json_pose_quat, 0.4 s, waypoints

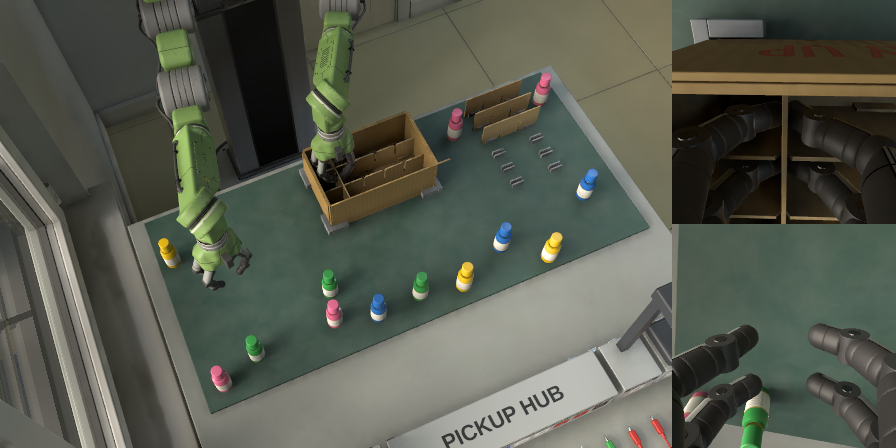R 586 -292 155, 0 0 -100, -26 96 0, 31, tips 19 -23 146, 18 23 147, -18 23 146, -18 -24 147. L 409 28 74, 6 -2 -100, 2 100 -2, 0, tips 19 6 146, 18 -6 144, -18 -6 145, -18 7 146. Base. Camera 1333 -285 1647, -45 15 -88, 39 92 -4
{"right": {"position": [0.586, -0.292, 0.155], "rotation": [0.000, -0.133, 0.991, -0.001], "gripper": 0.031, "thumb": [0.019, -0.023, 0.146], "index": [0.018, 0.023, 0.147], "middle": [-0.018, 0.023, 0.146], "ring": [-0.018, -0.024, 0.147]}, "left": {"position": [0.409, 0.028, 0.074], "rotation": [0.030, 0.008, 0.999, -0.010], "gripper": 0.000, "thumb": [0.019, 0.006, 0.146], "index": [0.018, -0.006, 0.144], "middle": [-0.018, -0.006, 0.145], "ring": [-0.018, 0.007, 0.146]}, "base": [0.000, 0.000, 0.000]}

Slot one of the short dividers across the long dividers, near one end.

{"right": {"index": [0.018, 0.023, 0.146], "ring": [-0.018, -0.024, 0.146]}, "left": {"position": [0.409, 0.028, 0.072], "rotation": [0.032, 0.005, 0.999, -0.013], "thumb": [0.019, -0.001, 0.143], "index": [0.018, 0.004, 0.140], "middle": [-0.018, 0.005, 0.140], "ring": [-0.018, -0.004, 0.140]}}
